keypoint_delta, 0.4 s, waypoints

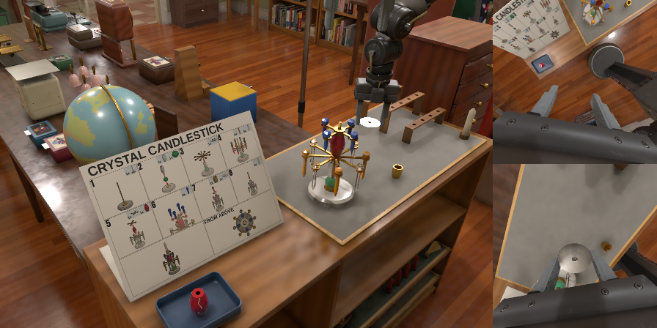R 352 563 1046, 0 100 0, 99 0 -16, 57. L 153 158 590, 0 100 0, 100 0 -9, 62. Camera 728, 0 56 83, 100 1 0

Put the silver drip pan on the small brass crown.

R475413471504500495495499501 L500500500500500500500500500
